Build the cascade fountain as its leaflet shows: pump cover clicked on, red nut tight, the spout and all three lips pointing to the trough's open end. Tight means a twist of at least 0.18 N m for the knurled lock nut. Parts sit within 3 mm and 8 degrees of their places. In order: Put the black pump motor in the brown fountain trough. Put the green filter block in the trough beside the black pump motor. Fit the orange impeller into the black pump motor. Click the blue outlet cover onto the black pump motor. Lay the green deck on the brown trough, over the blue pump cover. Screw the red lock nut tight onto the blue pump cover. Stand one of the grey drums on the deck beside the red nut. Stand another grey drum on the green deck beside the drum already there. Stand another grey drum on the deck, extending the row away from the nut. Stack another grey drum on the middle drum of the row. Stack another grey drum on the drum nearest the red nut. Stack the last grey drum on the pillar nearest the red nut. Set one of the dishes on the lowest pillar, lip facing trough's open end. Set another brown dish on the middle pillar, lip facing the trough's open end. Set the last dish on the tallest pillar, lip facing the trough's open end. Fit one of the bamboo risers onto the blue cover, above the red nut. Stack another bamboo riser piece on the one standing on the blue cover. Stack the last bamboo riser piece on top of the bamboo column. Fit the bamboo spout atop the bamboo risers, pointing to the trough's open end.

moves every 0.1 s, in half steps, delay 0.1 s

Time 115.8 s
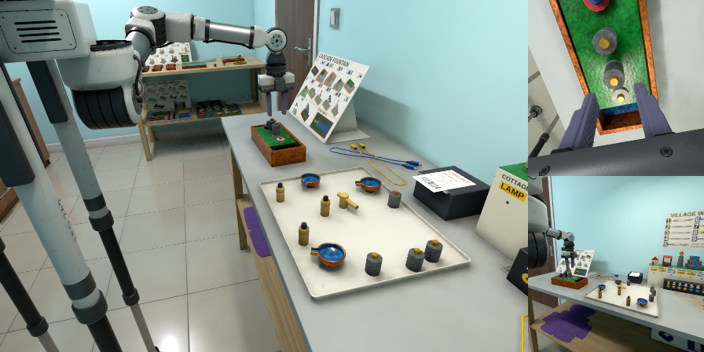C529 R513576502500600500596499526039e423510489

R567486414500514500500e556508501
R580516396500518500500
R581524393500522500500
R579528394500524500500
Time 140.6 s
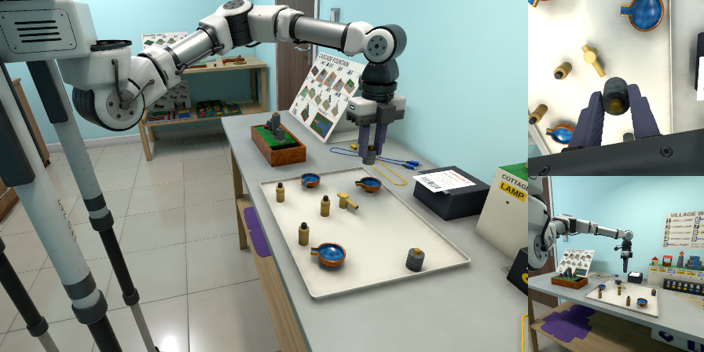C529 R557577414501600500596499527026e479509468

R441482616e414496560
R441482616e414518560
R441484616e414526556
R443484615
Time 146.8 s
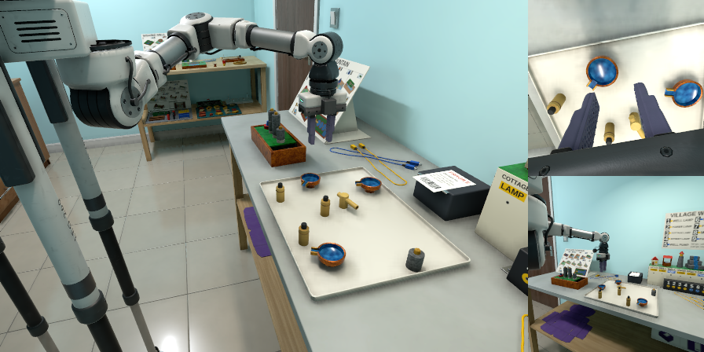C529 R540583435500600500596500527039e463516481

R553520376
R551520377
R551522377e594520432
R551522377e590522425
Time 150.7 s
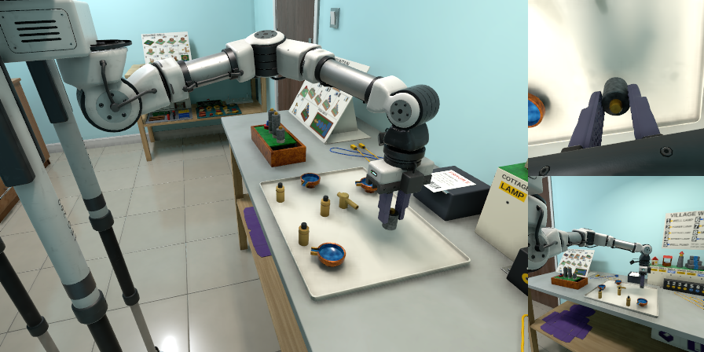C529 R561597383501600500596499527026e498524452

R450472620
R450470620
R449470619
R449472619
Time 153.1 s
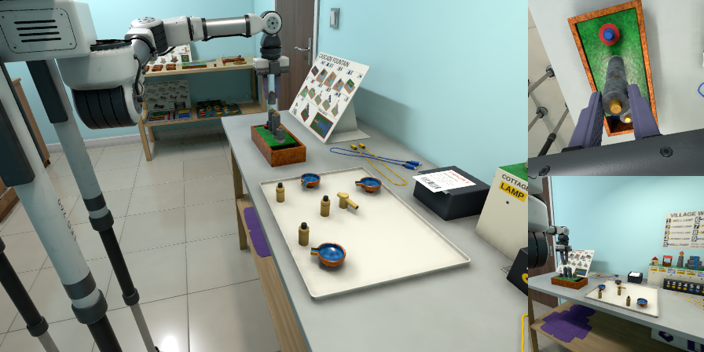C529 R508572516500600500596500527026e420517491

hold
R499502498
R499506498
R500510500
R502512499
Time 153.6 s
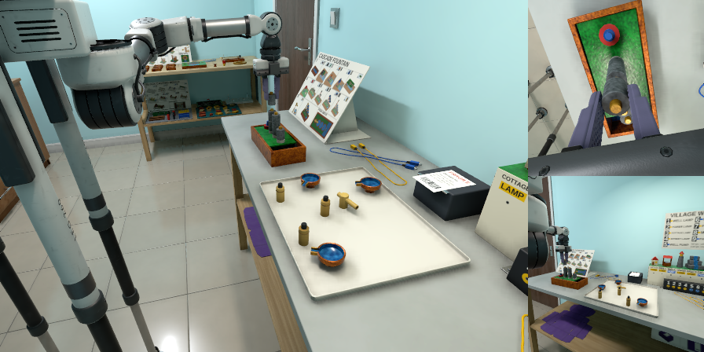C529 R508572516500600500596500527026e420518491

R502512499
R500512500
R500512500
R500514500
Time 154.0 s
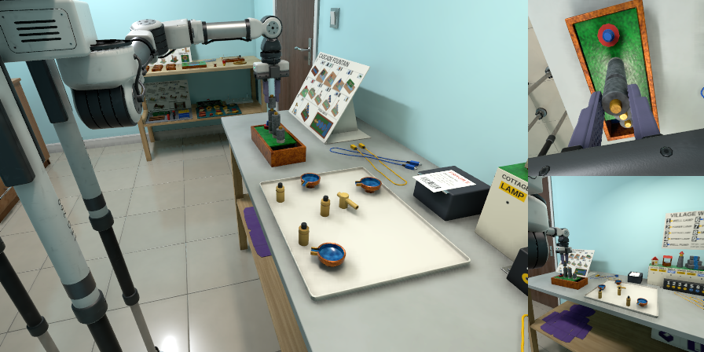C529 R508575516500600500596500527026e420519491

R500514500
R500512500
R500508500
hold
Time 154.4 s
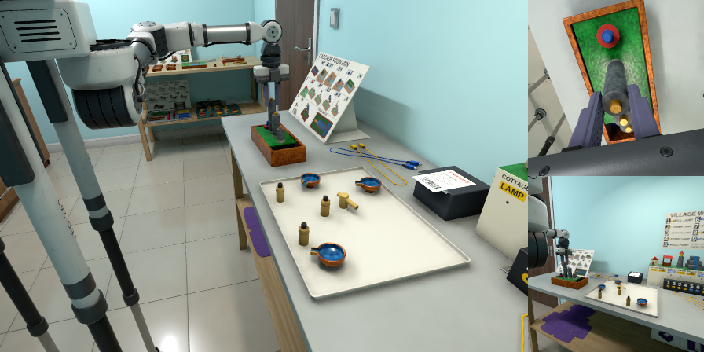C529 R508577516500600501596500527026e420520491

hold
R500500500
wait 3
R500500500500500500510
R500500500500500500509
hold
hold
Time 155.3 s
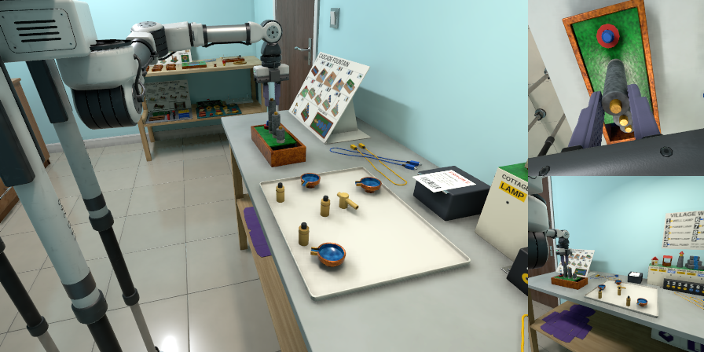C529 R508577516500600501596500527030e420520491

hold
hold
R500488500
R500458500
R504430489500502500531
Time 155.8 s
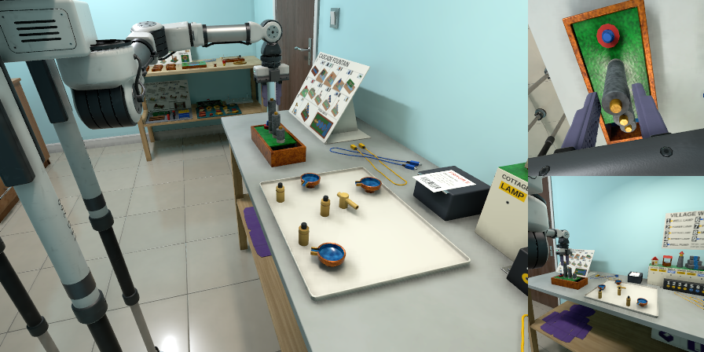C529 R508576516500600500596500527035e420518491

R511416463500510500500
R521434434500520500500
R530480407498528501500
R535524394498532501500
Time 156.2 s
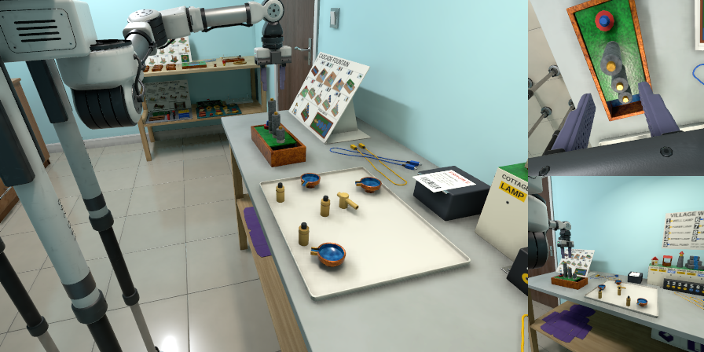C529 R511561506500600501598500518062e422512489

R537550390500536500500
R537558393500538500500
R535560394498540501500
R535560394498542501500
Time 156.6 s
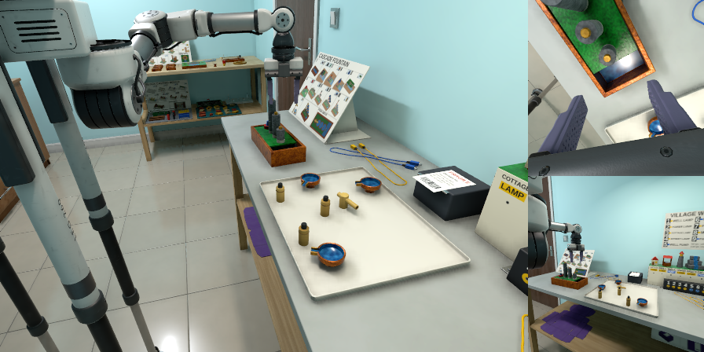C529 R517570486500600501600500494066e426514490

R535560394499542498500e551534504
R535558394499540498500e555534502
R533560395498538501500e565532497
R532558397500534500500e572530492
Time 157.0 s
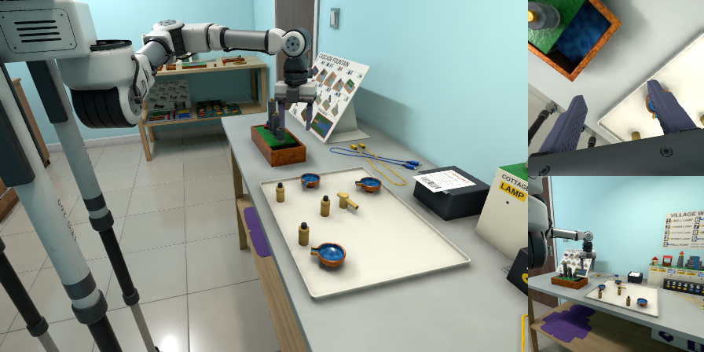C529 R525584460500600500592500461066e441522490

R530556407500528500500e568528489
R526552421499520498500
R519546444499514498500
R512534465500508500500
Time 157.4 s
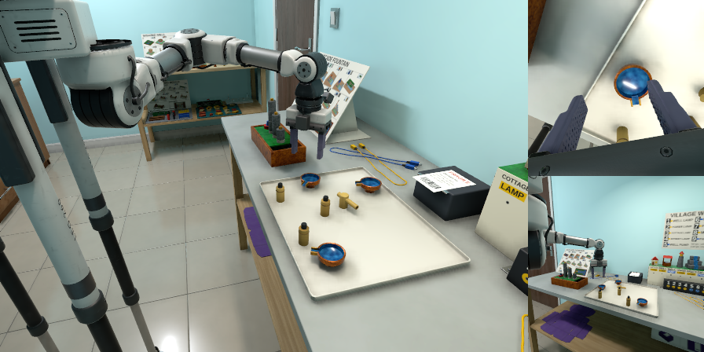C529 R531596442500600500583500445066e454527488

R505518484
hold
hold
hold
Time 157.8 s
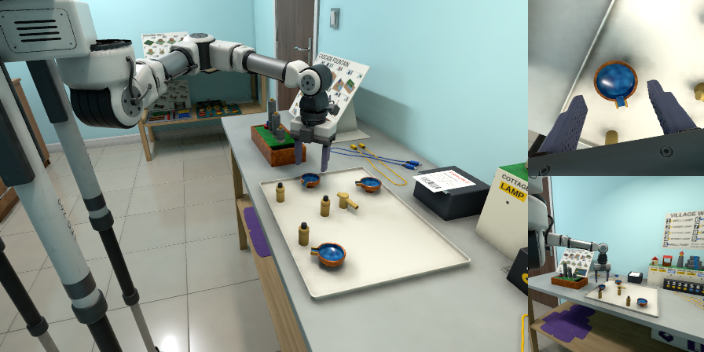C529 R532599438500600500582500443066e456528487

hold
R500518500
R500534500
R500544500
R501544502
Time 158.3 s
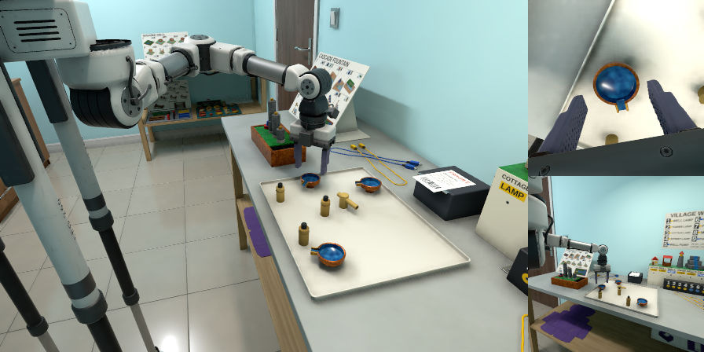C529 R532603438500600500582500443066e456530487

R500536500
R500524500
R500512500
hold
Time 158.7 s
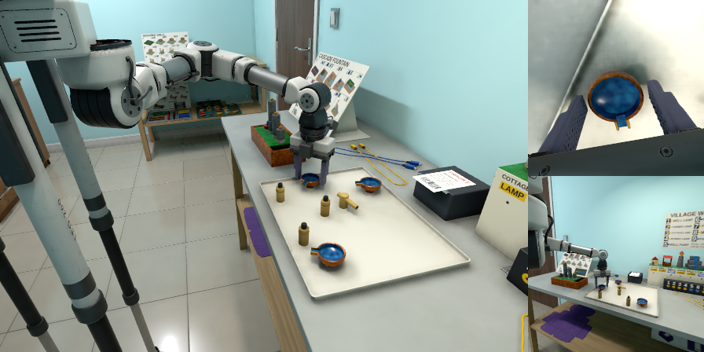C529 R532611438500600500582500443066e457534487

hold
R500500500500500500475
hold
hold
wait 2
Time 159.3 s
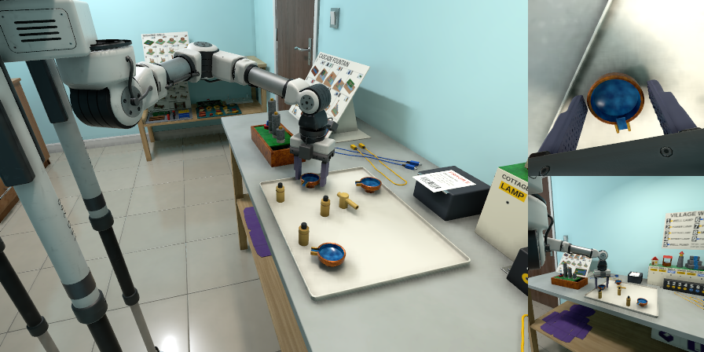C529 R532611438500600500582500443057e457534487

hold
hold
hold
R499466503
R497432508500498500500
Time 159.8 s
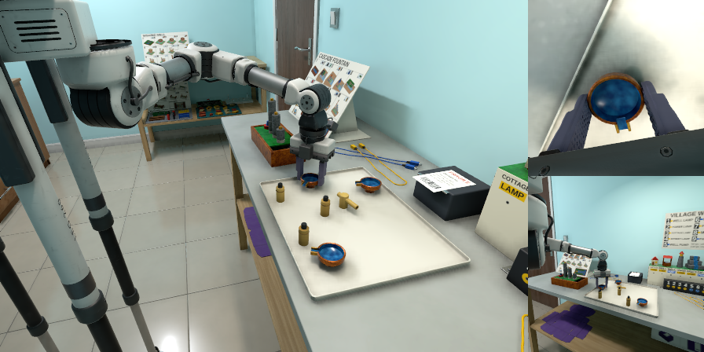C529 R532611438500600500582500443054e457534487

R489414532500484500500
R480414559500470500500
R473424585498458501500
R466440599498450501500e425478515
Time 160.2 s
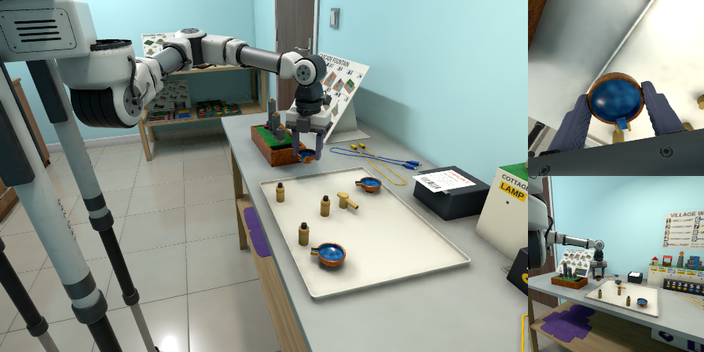C529 R529593447500600500590500456054e450525488

R463454607500444500500e423480511
R463464610500442500500e428480507
R463466612500442500500e436480502
R463470610501446502500e445484500
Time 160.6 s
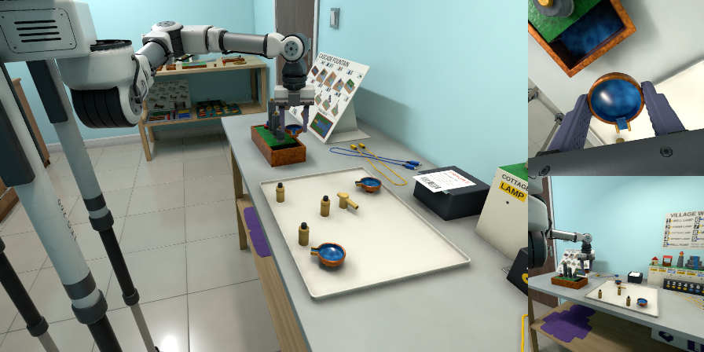C529 R521582473501600499600499501054e431519491

R465480602503458501500
R472492587502468499500
R479510562500480500500
R487522537500490500500
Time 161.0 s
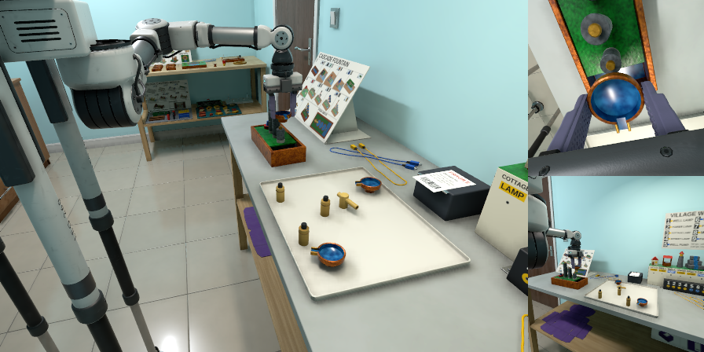C529 R515580491501600500597499525054e424518491

R495518516
hold
hold
hold
R500502500
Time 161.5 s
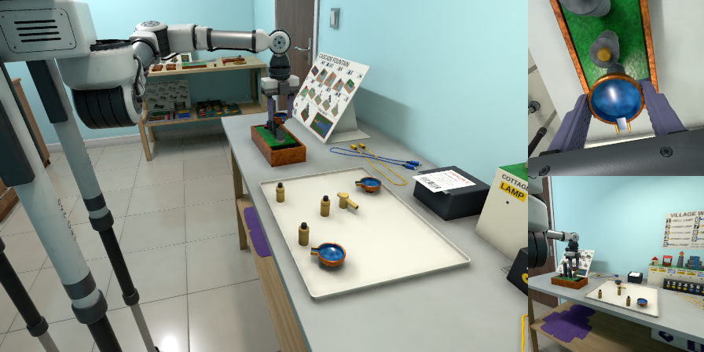C529 R514583494501600500596499527054e423520491

R500504500500498500500
R500508500
R500512500
R502512499
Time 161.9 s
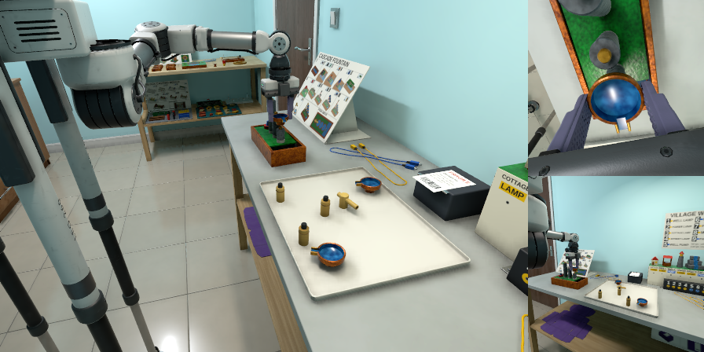C529 R514584494501600500596499528054e423521492

R502512499
R500512500
R500512500
R500510500
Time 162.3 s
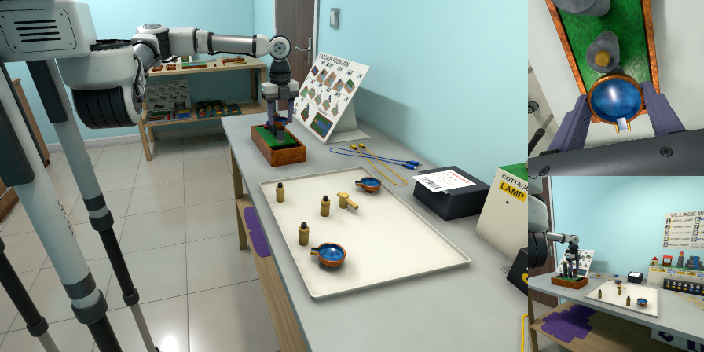C529 R514587494501600500596500528054e423521492

R500510500
hold
hold
R500500500
hold
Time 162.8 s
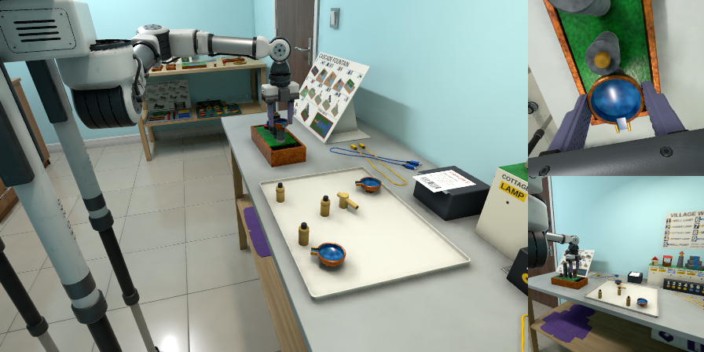C529 R514588494501600500596500528054e423522492

hold
hold
R500500500500500500510
R500500500500500500509
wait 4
R500488500
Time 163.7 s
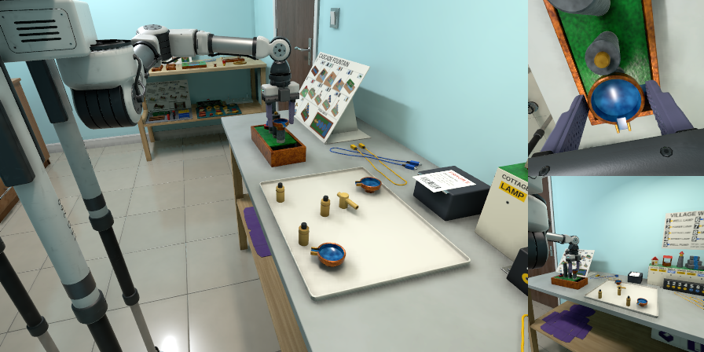C529 R514588494501600500596499528063e423522492

R500460500
R507436492500504500504
R527434469500512500500
R551454446501526502500
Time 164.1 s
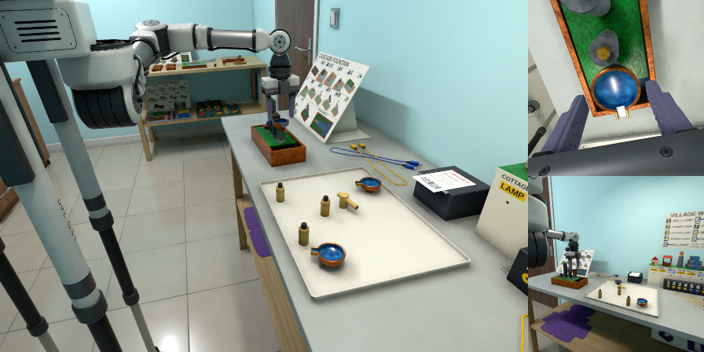C529 R515578493501600500597499526063e425517491

R570494425501546502500
R580522414500564500500
R581534411498578501500
R581536411498588501500
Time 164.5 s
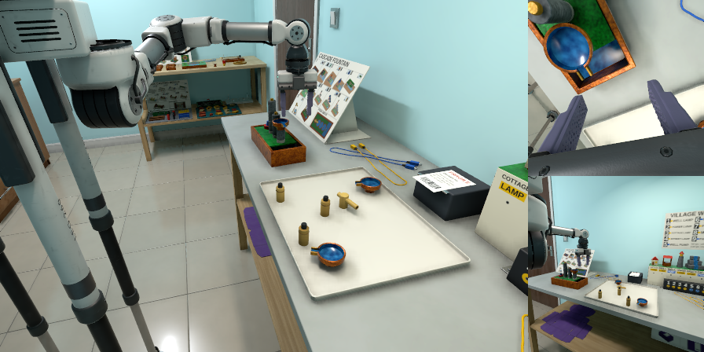C529 R528577479500600500600500496067e437517490

R578536415499590498500
R577534416499592498500
R577532416499592498500
R580534414499590498500
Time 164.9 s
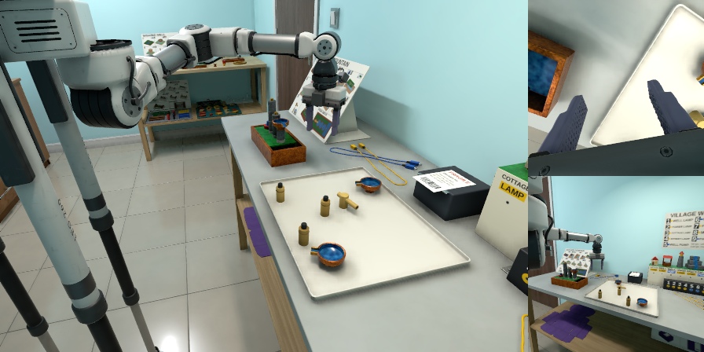C529 R546585457500600500570500429067e462525484

R582536413500586500500
R578536415502580499500
R572534420499566498500
R560534432499550498500
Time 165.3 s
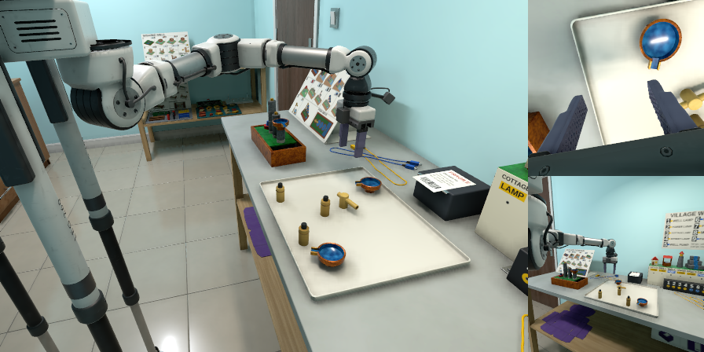C529 R563593439499600500517500401067e481531472

R545534451499530498500
R528528471501516497500
R514514487
hold
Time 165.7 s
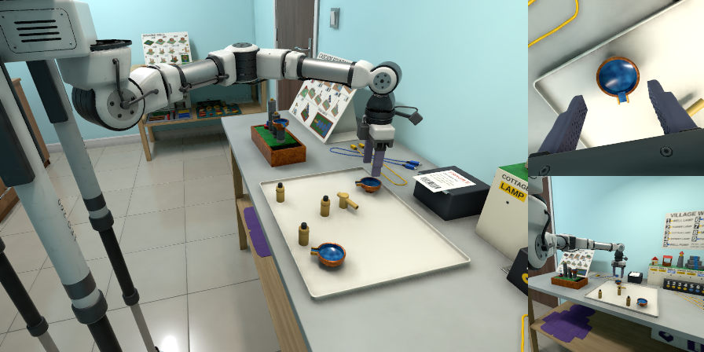C529 R571599429500600500496500400067e488534466

R500500500
hold
R500506500
R500522500
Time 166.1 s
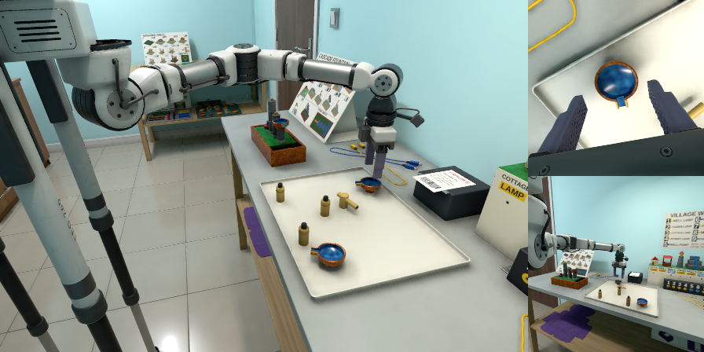C529 R571599429501600500497500400067e488534466

R500538500
R500546500
R500542500
R500532500
